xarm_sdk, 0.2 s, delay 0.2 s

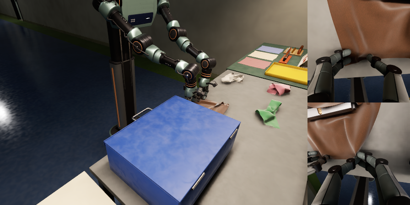R 613 -80 866, 0 22 -98, 0 -98 -22, 0, tips 0 -6 146, 12 5 147, -12 5 146. L 598 71 840, 0 -12 -99, 1 -99 12, 37, tips 0 28 146, 12 -26 147, -12 -27 146. Base. Camera 1047 -910 1458, -56 63 -54, 75 66 0
right.set_servo_cartesian([612.7, -79.8, 866.5, -167.2, 0.0, 0.3])
right.set_gripper_position(0)
right.move_thumb(0.0, -5.7, 146.3)
right.move_index(11.5, 4.5, 147.4)
right.move_middle(-11.5, 5.4, 146.5)
left.set_servo_cartesian([598.4, 71.2, 840.0, 172.9, -0.2, 0.4])
left.set_gripper_position(250)
left.move_thumb(0.0, 27.8, 145.7)
left.move_index(11.5, -26.3, 146.5)
left.move_middle(-11.5, -26.6, 146.2)
base.move(0.0, 0.0, 0.0)

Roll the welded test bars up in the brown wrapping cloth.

right.set_servo_cartesian([613.0, -79.7, 866.3, -167.2, 0.0, 0.3])
right.move_thumb(0.0, 20.0, 130.7)
right.move_index(11.5, -15.3, 136.6)
right.move_middle(-11.5, -13.2, 136.8)
left.set_servo_cartesian([598.4, 66.3, 838.2, 172.8, 0.0, 0.4])
left.set_gripper_position(257)
left.move_thumb(0.0, 28.1, 145.0)
left.move_index(11.5, -27.3, 146.8)
left.move_middle(-11.5, -27.4, 146.2)
base.move(-0.1, 0.0, 0.0)
